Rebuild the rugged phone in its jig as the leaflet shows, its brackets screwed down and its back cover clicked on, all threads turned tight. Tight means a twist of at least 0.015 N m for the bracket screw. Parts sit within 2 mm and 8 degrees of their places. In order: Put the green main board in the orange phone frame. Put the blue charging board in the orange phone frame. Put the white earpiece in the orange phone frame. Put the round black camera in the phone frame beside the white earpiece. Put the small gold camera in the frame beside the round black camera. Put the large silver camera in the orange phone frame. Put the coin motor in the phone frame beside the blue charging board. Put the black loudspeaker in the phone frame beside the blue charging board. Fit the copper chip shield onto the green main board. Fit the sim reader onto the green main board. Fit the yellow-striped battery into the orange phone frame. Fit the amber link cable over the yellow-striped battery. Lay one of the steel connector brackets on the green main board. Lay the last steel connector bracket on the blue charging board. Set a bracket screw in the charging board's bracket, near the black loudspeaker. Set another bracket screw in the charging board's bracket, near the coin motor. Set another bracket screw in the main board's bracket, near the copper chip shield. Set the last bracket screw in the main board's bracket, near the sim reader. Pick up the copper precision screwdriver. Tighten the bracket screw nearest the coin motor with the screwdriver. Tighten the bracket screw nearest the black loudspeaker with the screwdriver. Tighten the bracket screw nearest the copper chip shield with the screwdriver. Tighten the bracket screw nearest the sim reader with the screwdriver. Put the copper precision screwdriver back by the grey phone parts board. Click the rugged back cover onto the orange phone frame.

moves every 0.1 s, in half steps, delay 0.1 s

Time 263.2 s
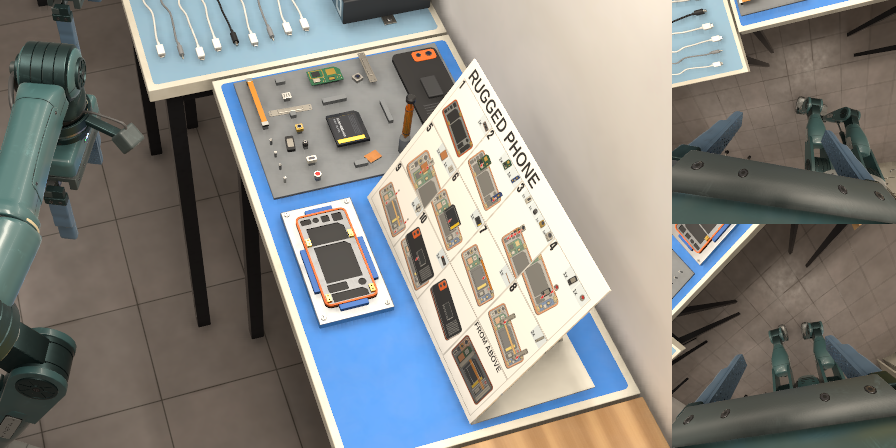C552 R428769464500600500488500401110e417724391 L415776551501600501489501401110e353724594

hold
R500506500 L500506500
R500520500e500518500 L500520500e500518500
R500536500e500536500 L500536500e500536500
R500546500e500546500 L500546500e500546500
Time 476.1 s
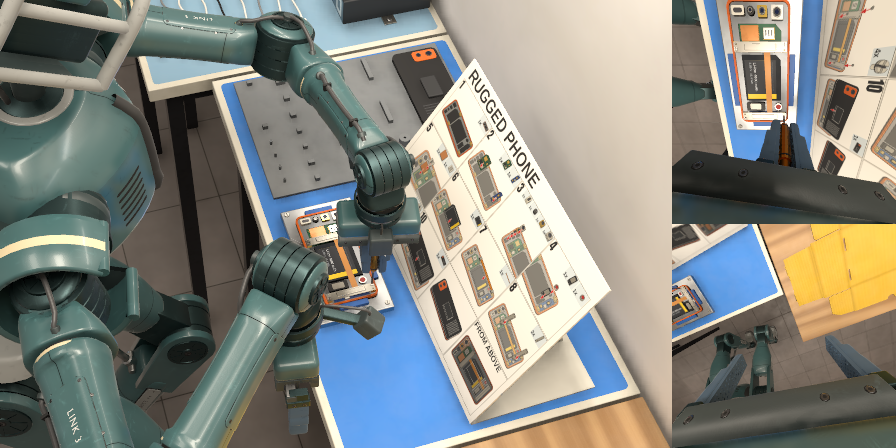C552 R494781407500600500514500401110e456756350 L522824480500600500600500510012e486779545

hold
L500504500500550500500e503488503
L500504500500600500500
L500504500500622500500
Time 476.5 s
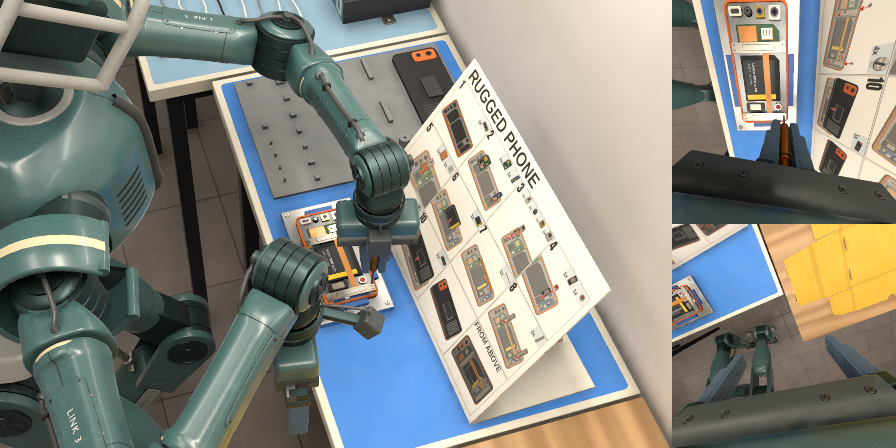C552 R494781407500600500514500401110e456756350 L522824480501600501600499497012e487778545

L500504500500624500500
L500504500500622500500
L500504500500624500500e504482502
L500504500502624501500
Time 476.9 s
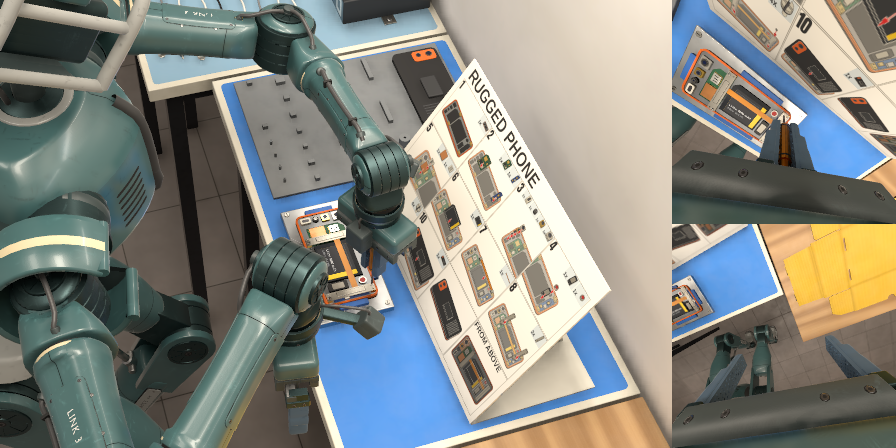C552 R494781407500600500514500401110e456756350 L522824480501600500562500421012e487776546

L500504500502624501500
L500504500500624500500
L500502500499622502500
L500502500500624500500e501488503
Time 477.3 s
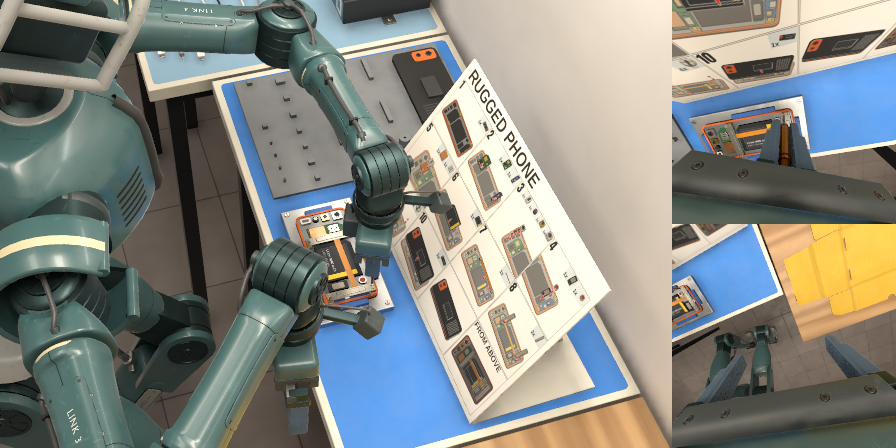C552 R494781407500600500514500401110e456756350 L522824480501600500466501406012e488772546

L500502500500622500500
L500502500500620500500
L500502500500622500500
L500502500500622500500e502488501
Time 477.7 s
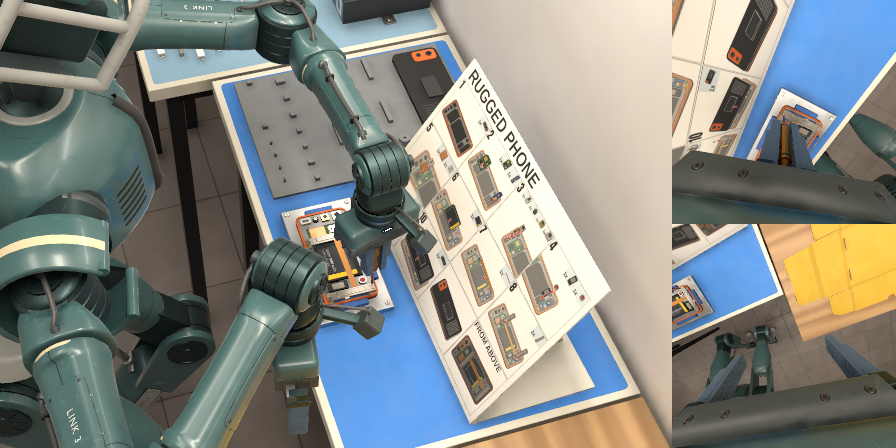C552 R494781407500600500514500401110e456755350 L522824480501600500410501457012e488771547

L500502500500622500500
L500502500500620500500
L500502500500622500500
L500502500500624500500e500494500
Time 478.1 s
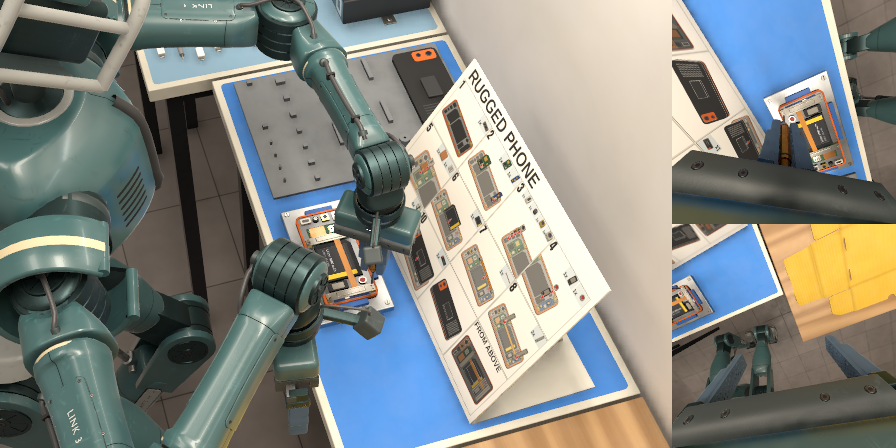C552 R494781407500600500514500401110e456756350 L522824480501600500410500543012e488769547

L500502500500622500500
L500502500500622500500
L500502500500620500500e500494500
L500502500500622500500
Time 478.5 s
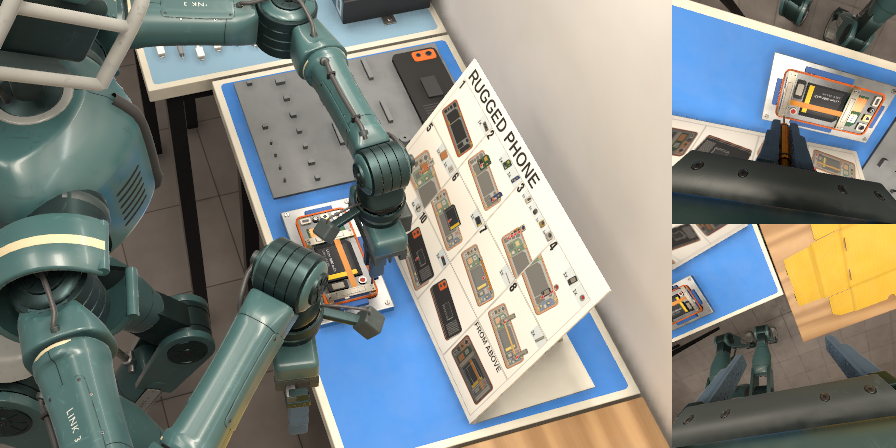C552 R494781407500600500514500401110e456755350 L522824480500600500478500598012e488768547

L500502500500622500500
L500502500500620500500e500496500
L500502500500612500500
L500502500500572500500
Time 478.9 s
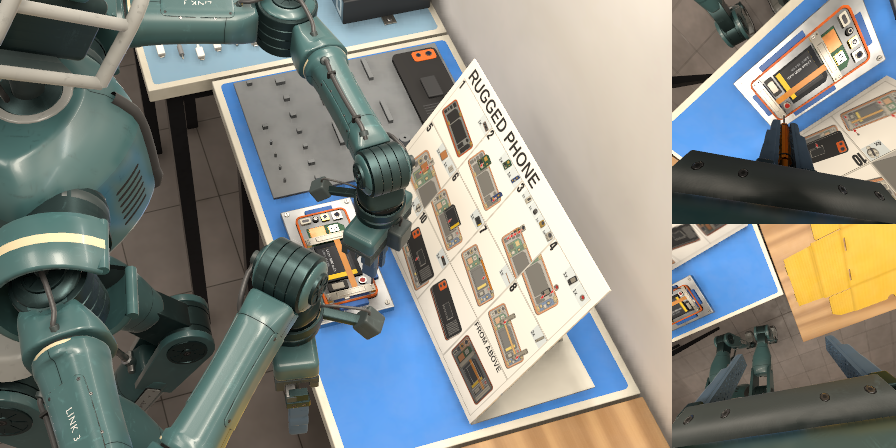C552 R494781407500600500514500401110e456755349 L522824480500600500562500578012e488767547

hold
L500502500500504500500
hold
hold
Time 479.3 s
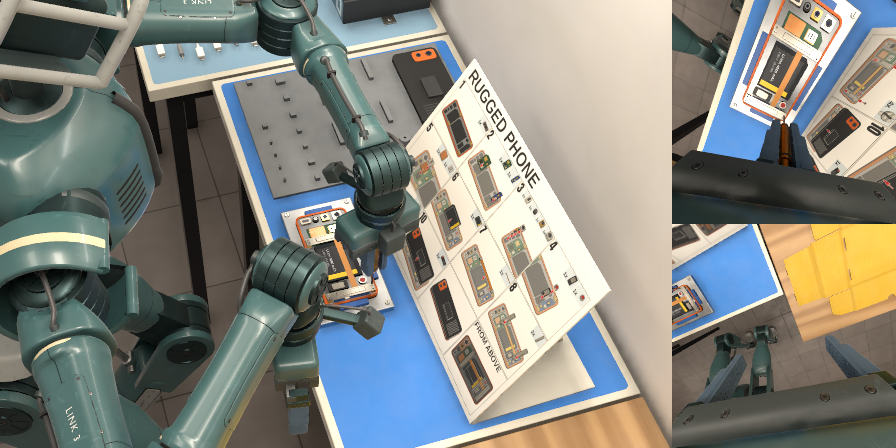C552 R494781407500600500514500401110e456755349 L522824480500600500584499554012e488767547

L500498500
L500494500500490500500
L500494500500450500500
L500496500500406500500
L500500500500382500500
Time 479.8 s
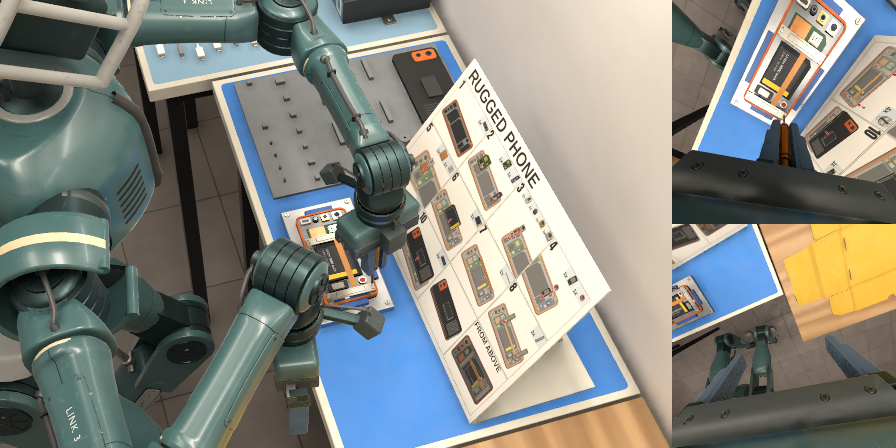C552 R494781407500600500514500401110e456755349 L522823480500600500575499566012e488767547

L500500500500378500500e500502500
L500500500500380500500
L500500500500380500500
L500500500500380500500
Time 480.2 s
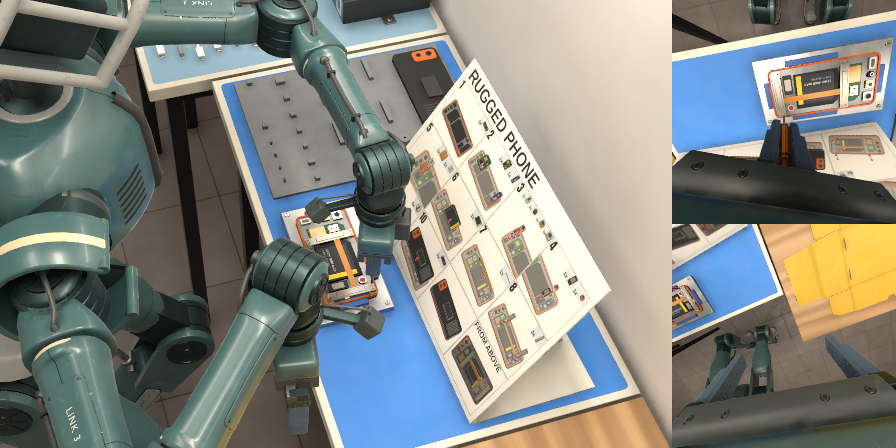C552 R494781407500600500514500401110e456755349 L522823480500600500497500600012e488768547

L500500500500380500500e500502500
L500500500500378500500
L500498500500378500500
L498500499500380500500
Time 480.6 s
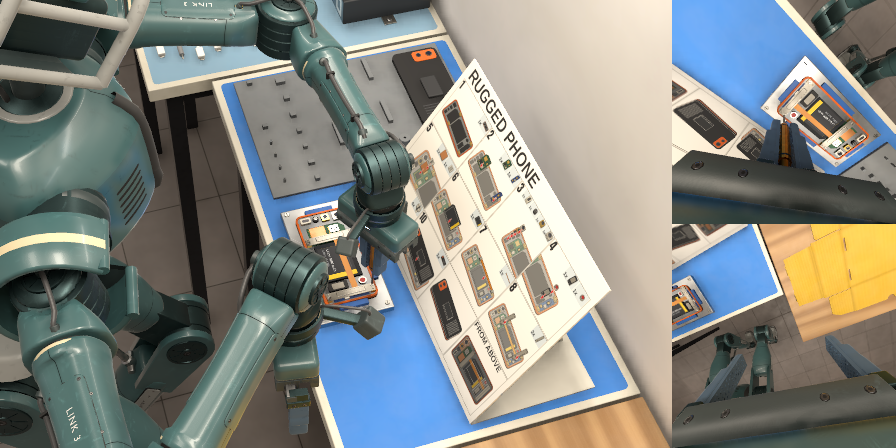C552 R494781407500600500514500401110e456755349 L522823480501600500420501561012e488769547

L500500500502378501500
L500500500499378502500
L500500500500378500500e498508499
L500500500500380500500
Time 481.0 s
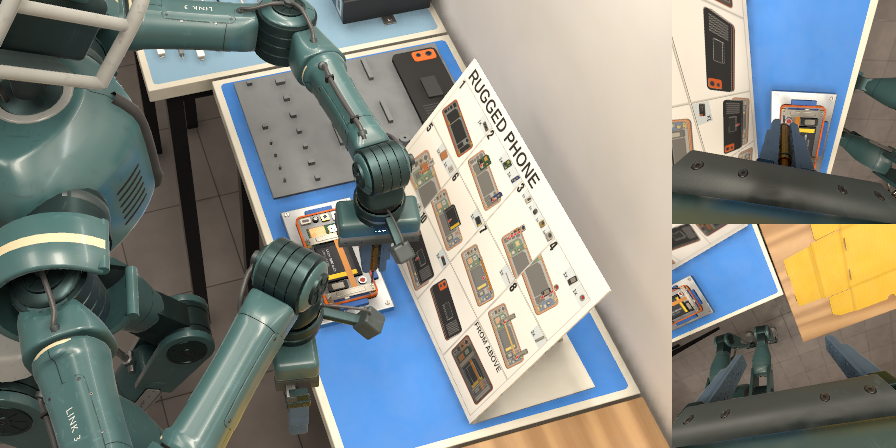C552 R494781407500600500514500401110e456755349 L522823480500600500403501476012e487772546

L498500499500378500500
L500500500500380500500e498510499
L500500500500380500500
L500500500500380500500
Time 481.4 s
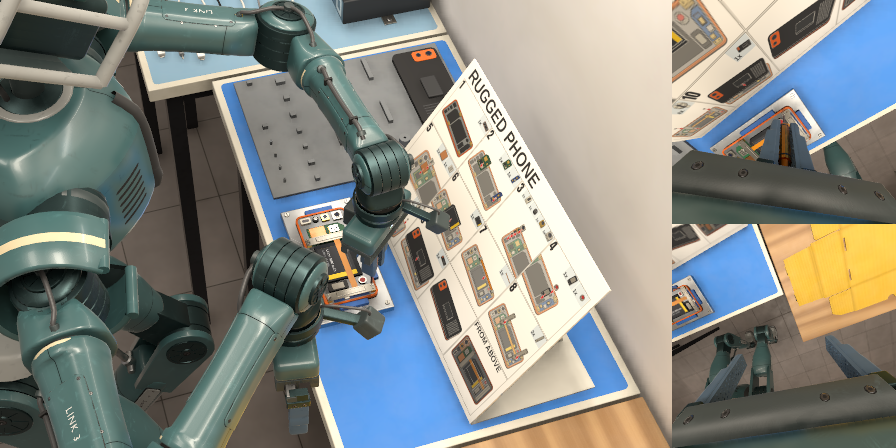C552 R494781407500600500514500401110e456755349 L522823480501600501458501409012e487774546

L500500500500380500500e498510499
L500500500500378500500
L502498501500378500500
L500500500500378500500
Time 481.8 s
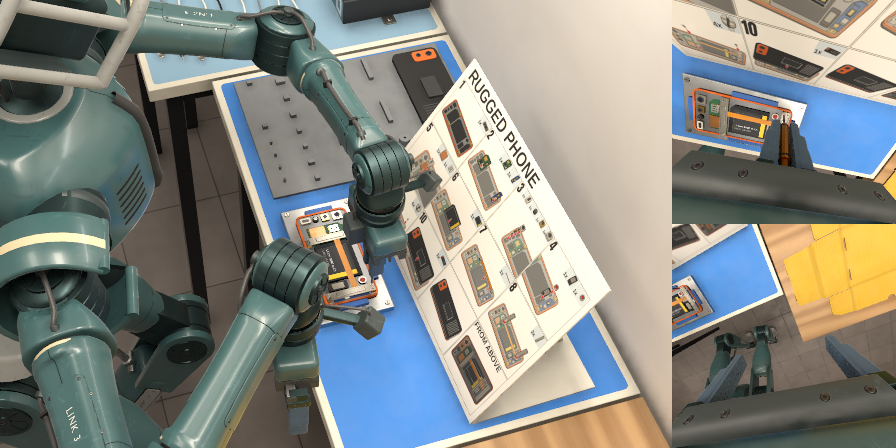C552 R494781407500600500514500401110e456755349 L522823480500600501553500415012e486778545

L500500500500378500500e497514497
L501500498500378500500
L500500500500388500500
L500506500500428500500
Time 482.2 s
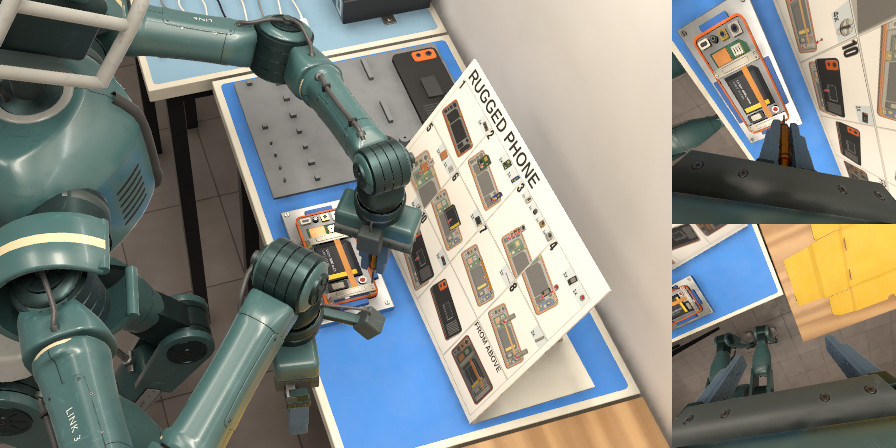C552 R494781407500600500514500401110e456755349 L522823480500600500598500478012e486780544

L500508500
hold
L500506500500500500500
hold
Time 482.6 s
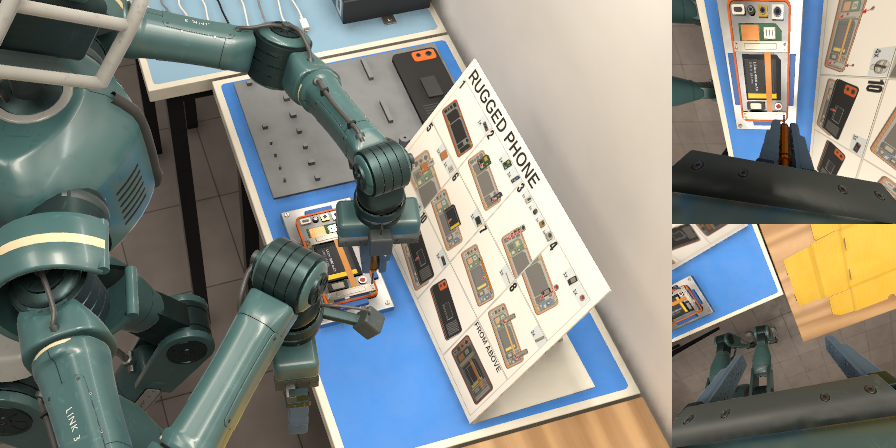C552 R494781407500600500514500401110e456755349 L522823480500600500600500510012e485782544

hold
L500506500500550500500
L500506500500600500500e504482506
L500506500500622500500
L500506500500622500500
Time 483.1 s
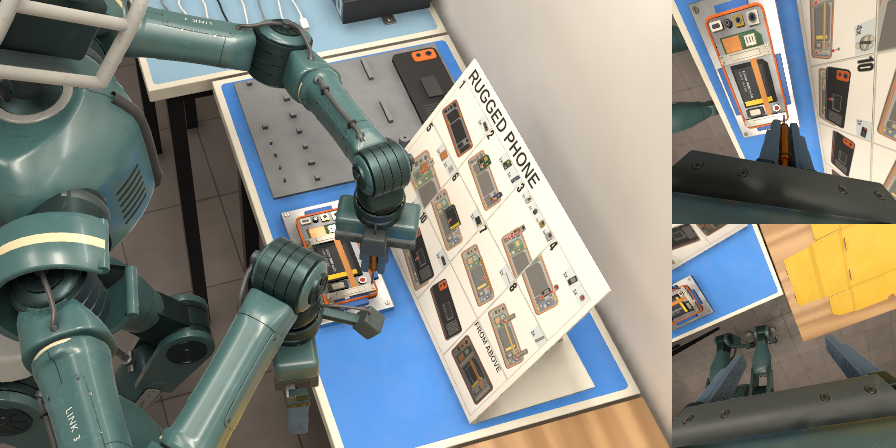C552 R494781407500600500514500401110e456755349 L522823480500600500597500475012e486780544

L500506500500622500500
L500506500500622500500e504482506
L500506500500622500500
L500506500500626500500
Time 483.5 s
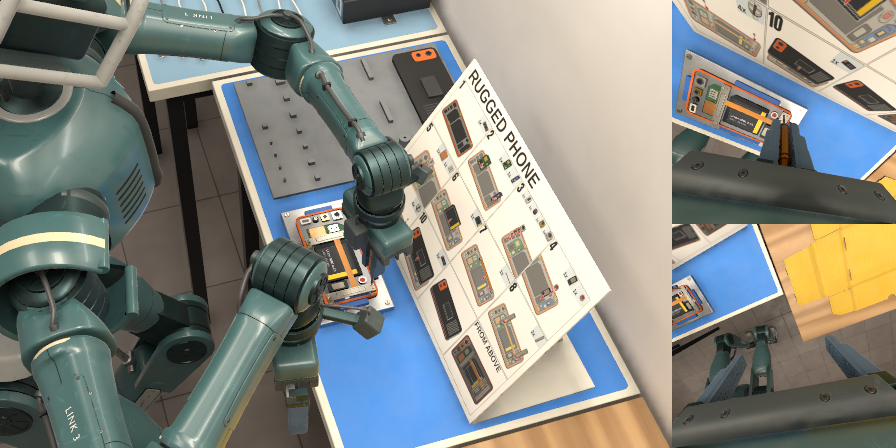C552 R494781407500600500514500401110e456755349 L522823480501600501543500410012e487777545

L500506500500624500500
L500506500500622500500e502484505
L500506500500622500500
L500506500500626500500
